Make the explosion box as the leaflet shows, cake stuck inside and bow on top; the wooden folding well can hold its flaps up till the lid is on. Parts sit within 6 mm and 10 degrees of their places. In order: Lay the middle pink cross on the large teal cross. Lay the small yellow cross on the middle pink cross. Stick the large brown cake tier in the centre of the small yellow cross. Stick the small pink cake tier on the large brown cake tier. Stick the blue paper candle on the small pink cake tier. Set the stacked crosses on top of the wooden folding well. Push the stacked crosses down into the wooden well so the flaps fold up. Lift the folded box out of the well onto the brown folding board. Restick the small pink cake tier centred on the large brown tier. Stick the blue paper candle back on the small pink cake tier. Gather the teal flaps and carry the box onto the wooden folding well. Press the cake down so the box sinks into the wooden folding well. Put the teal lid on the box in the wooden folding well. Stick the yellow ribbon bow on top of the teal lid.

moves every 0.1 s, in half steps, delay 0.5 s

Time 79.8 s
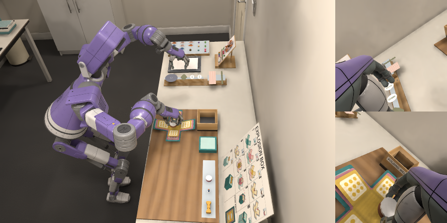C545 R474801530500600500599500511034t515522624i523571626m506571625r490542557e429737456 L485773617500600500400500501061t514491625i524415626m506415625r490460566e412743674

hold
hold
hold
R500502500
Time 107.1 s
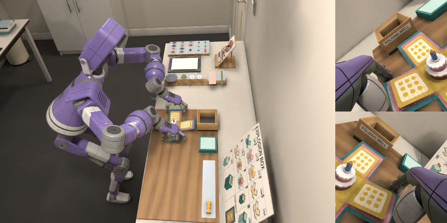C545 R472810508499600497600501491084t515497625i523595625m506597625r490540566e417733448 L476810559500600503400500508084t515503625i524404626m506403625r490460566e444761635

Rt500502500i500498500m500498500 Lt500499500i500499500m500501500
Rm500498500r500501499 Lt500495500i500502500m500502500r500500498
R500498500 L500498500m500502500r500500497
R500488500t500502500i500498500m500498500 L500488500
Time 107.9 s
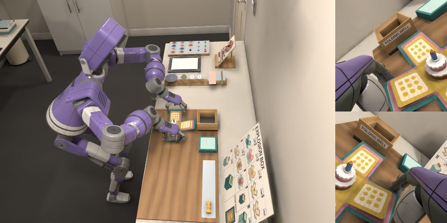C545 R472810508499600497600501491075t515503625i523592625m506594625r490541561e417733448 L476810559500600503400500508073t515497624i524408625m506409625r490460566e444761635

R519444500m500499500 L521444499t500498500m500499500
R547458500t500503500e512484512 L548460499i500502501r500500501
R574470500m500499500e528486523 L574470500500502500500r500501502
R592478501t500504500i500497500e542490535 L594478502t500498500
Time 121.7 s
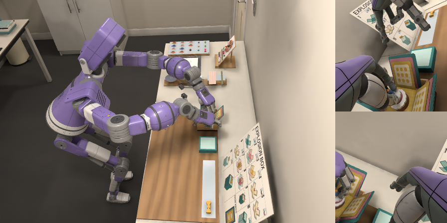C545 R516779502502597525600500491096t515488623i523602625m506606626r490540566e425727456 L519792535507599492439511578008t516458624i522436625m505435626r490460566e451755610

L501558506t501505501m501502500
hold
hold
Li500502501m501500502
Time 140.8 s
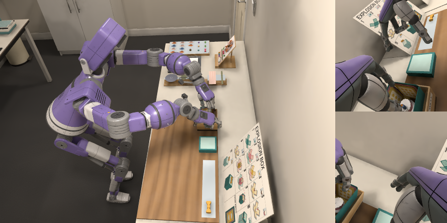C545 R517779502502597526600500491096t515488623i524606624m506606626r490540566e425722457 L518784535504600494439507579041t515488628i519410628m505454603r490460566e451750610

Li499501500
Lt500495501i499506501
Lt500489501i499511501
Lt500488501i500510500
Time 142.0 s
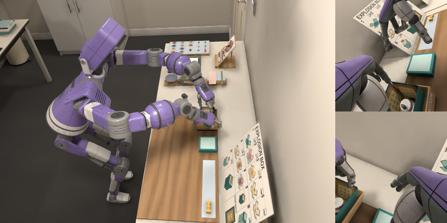C545 R517779502502597526600500491096t515488623i524606624m506606626r490540566e425722457 L518784535504600494439507579041t515491624i515415625m506456574r490460566e451750610

Lt500501500
Lt501490498i502513497m500500499r500499499
Lt500498500i500502500m500500501r500499500
Lt501491498i501508498m500500499r500500499
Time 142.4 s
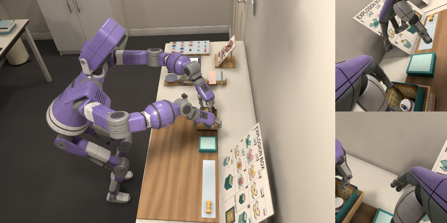C545 R517779502502597526600500491096t515488623i524606624m506606626r490540566e425722457 L518784535504600494439507579021t515479624i515429626m506457574r490460566e451750610

Lt501484495i502513495m500500497r500500497
L503500501t500502501i499497501m500500501r500500501
L507500500503500501500t499506502m500500502
L512500500504500502500m500500502r500500502
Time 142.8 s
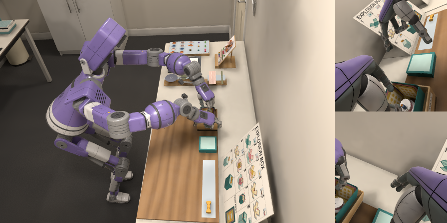C545 R517779502502597526600500491096t515488623i524606624m506606626r490540566e425722457 L518784535504600494439507579009t515471624i516439624m506457574r490459565e451750610

L511500498505500504500
L509500499i500498500
hold
hold
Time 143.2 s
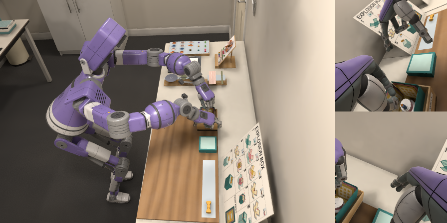C545 R517779502502597526600500491096t515488623i524606624m506606626r490540566e425722457 L519784535504600495439506579006t515469624i516438625m506457574r490460566e451750609

hold
hold
L500512500
L500526500
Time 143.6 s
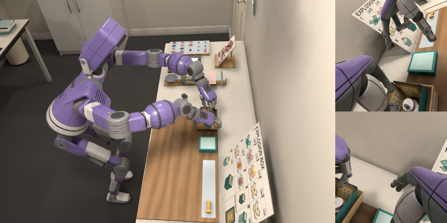C545 R517779502502597526600500491096t515488623i524606624m506606626r490540566e425722457 L520784535502600497439503579013t515473625i515434626m506456574r490460566e452748605

L500538500
R502500499 L503542501
L501542502
R500500500 L500536500
L500530500e499506503
L499524498e498506501
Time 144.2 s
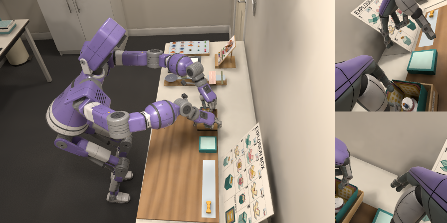C545 R517779502502597526600500491096t515488623i524606624m506606626r490540566e425722457 L520788535502600497439503579013t515473625i515434626m506457574r490460566e451751606

L500512500
L500506500
hold
hold
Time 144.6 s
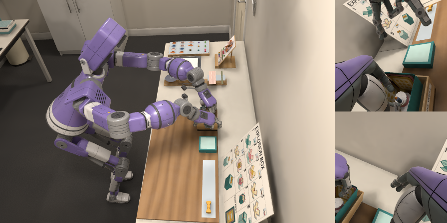C545 R517779502502597526600500491096t515488623i524606624m506606626r490540566e425722457 L520796535502600497439504579013t515473625i515434626m506457574r490460566e451754606

hold
hold
Lm500499501
Lr500501501
hold
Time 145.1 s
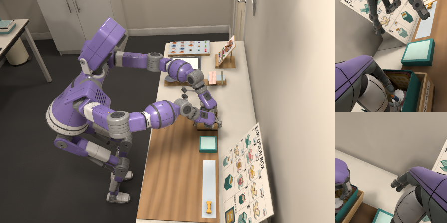C545 R517779502503597526600500491096t515488623i524606624m506606626r490540566e425722457 L520798535503600497439504579013t515473625i515434626m506457574r490460566e451755606

hold
L500504500501496502500r499500500
L500504500502494499500
L498504501504490495500m499500501
L497504499506484494500r500499499
L499504498507482491500
L499502498507484491500m500500499
L500500500504490495500
L500500500502494496500
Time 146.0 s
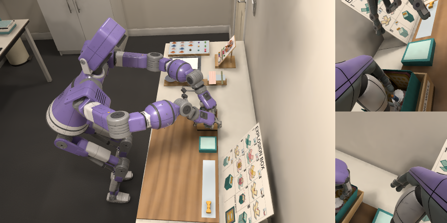C545 R517779502503597526600500491096t515488623i524606624m506606626r490540566e425722457 L520798535504600498437504577013t515473625i515434626m506456574r490460567e451755607

hold
hold
hold
hold
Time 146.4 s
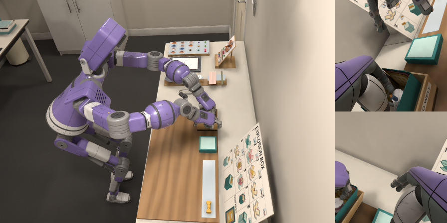C545 R517779502502597526600500491096t515488623i524606624m506606626r490540566e425722457 L520798535510599503428505569013t515473625i515434626m506456575r490459566e451755608

hold
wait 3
Lt500494500i500506500
hold
Li500506500
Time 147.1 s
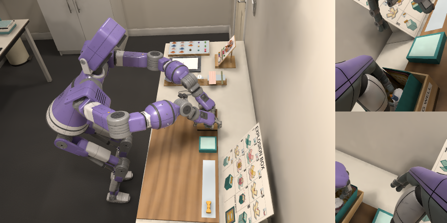C545 R517779502502597526600500491096t515488623i524606624m506606626r490540566e425722457 L520799535511599504427506568013t515473625i515434626m506456574r490459566e451755608

Lt500495500i500506500
Lt500495500i500505500
Lt500499499i500502499
Lt501494498i501507498m500500499r500500499
Lt500498500i500501500m501500500r500501500
L500498500t500497499i500503499
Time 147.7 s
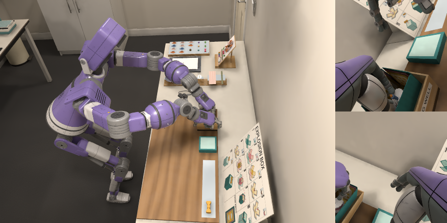C545 R517779502502597526600500491096t515488623i524606624m506606626r490540566e425722457 L520798535511599504427506568004t515467625i516440626m506456574r490459566e451755608

L499496498t501493498i501507498m500500498r500500499
L501496497t501490497i502511496m500500497r500500497
L500498496t501490497
L500500493t501490497i502510496m500500497r500500497
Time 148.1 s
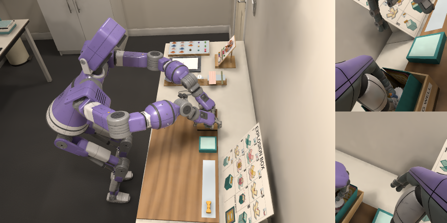C545 R517779502502597526600500491096t515488623i524606624m506606626r490540566e425722457 L520799535511599504427506568000t515464624i516444625m506456574r490460565e451755608

L500504493t501490497m500500497r500500497
L500508496t501493498i501506498m500500497
L500510500t500496499i500503499m500500497r500499497
L500510500m500500497
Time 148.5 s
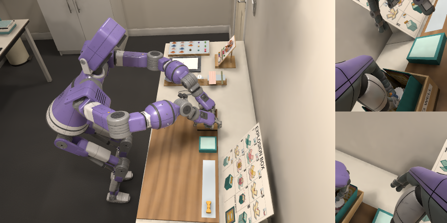C545 R517779502502597526600500491096t515488623i524606624m506606626r490540566e425722457 L520798535511599504427506568000t515463624i516445625m506456571r490460563e451754608

L501512502i501504499
L501514502t501494498i501505498r500499499
Lt501493498i501506498
Lt502492498i501506498m500499498r500499498
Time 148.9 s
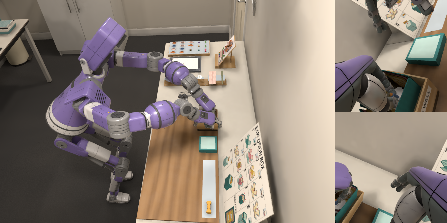C545 R517779502502597526600500491096t515488623i524606624m506606626r490540566e425722457 L520799534511599504427506568000t515463624i516445625m507456568r490460560e451755607

Lt502490497i501508497r500499498
Lt502489497i501509497m500499498
hold
Lm500500499
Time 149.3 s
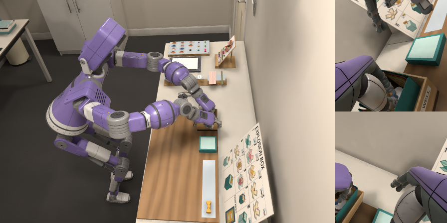C545 R517779502503597526600500491096t515488623i524606624m506606626r490540566e425722457 L520799533512599504427506568000t515463624i517446625m507456566r490458558e451755607

hold
Lt502491497i501508497m500500499
Lt502492498i501506498
Lt502493498i501505498
Lt502494498m500500501
Li501504499
L499510503t502493498i501505499r500500501
L499506503t502490497i501508498
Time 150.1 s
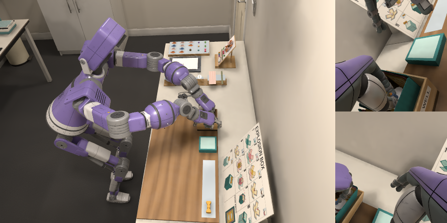C545 R517779502503597526600500491096t515488623i524606624m506606626r490540566e425722457 L520799533512599503427506568000t515463624i516446625m507455563r490457556e451755607

L501504502i501508497r501500500
L500500500t502492497i501507497m500500499r500500499
L500498500501500502500t502494498i501505498
L500494500t501496499i500503499m500501500r499500500
Lm500501502r500501502
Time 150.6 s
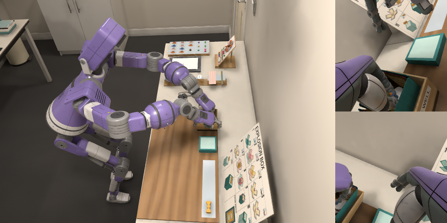C545 R517779502503597526600500491096t515488623i524606624m506606626r490540566e425722457 L520799534512599504427506568000t515463624i517446625m507455564r490457557e451755607

Lt501496499m500501503
Lr501501502
Lt501497499i501503499m500500502r500500502
Lm500500502
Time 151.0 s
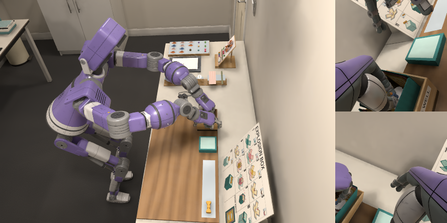C545 R517779502502597526600500491096t515488623i524606624m506606626r490540566e425722457 L520799534511599504427505568000t516462624i516446625m507455563r490457556e451755606

hold
hold
hold
hold
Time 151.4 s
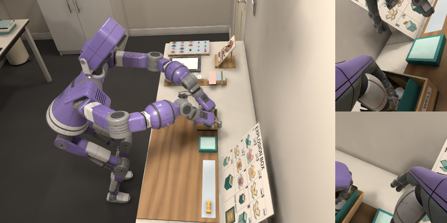C545 R517779502502597526600500491096t515488623i524606624m506606626r490540566e425722457 L520798534511599504427505568000t516463624i516445625m507456566r490458558e451755606

hold
L500500500500496500500t500496499i500504499
L501500497500492500500
L501500495500488500500
L501500495500486500500
L502502496500488500500
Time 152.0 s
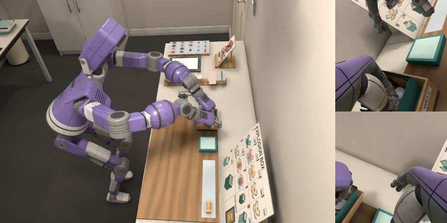C545 R517779502502597526600500491096t515488623i524606624m506606626r490540566e425722457 L520798534511599504427505568000t516463624i517445625m507456568r490458560e451755606

L501508497
L500512500
L500512500
hold
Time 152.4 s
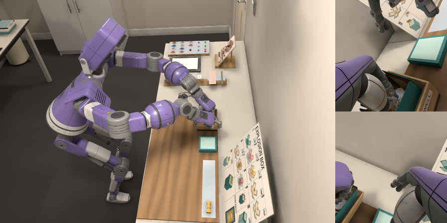C545 R517779502502597526600500491096t515488623i524606624m506606626r490540566e425722457 L521798533510599505422505562000t515463624i516445625m507456568r490458560e451754605

hold
hold
Lt500495499
Lt501494498i501504498m500500499
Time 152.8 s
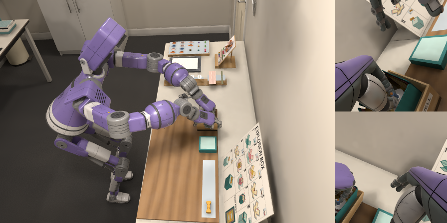C545 R517779502503597526600500491096t515488623i524606624m506606626r490540566e425722457 L521799533511599505420506560000t515463624i516446625m507456568r490458560e451755604

L498508501r500500499
L498504501i501504499
L498500501t500493498i501507498m500500499e503492501
L499500503t501490497i502510497m500499498r500500498
L499502505t500492498i501509497m500500497r500499498
L500502507t500496499i500504499m500499498
Lt500498499i500503499m499500500r500500501
L499502503m500500502
